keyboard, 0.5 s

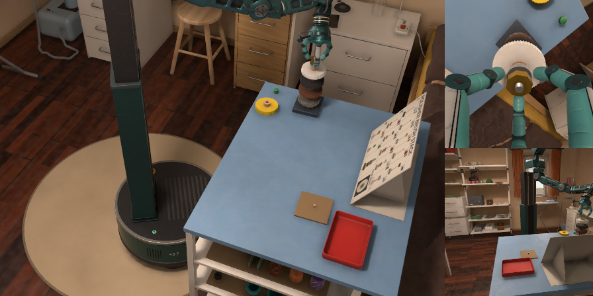R 391 1294 1817, 0 100 0, 9 0 100, 47, tips 0 -32 152, 28 16 152, -27 16 152. Base. Camera 1545, 1 70 71, 100 -1 0

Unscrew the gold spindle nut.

> e1
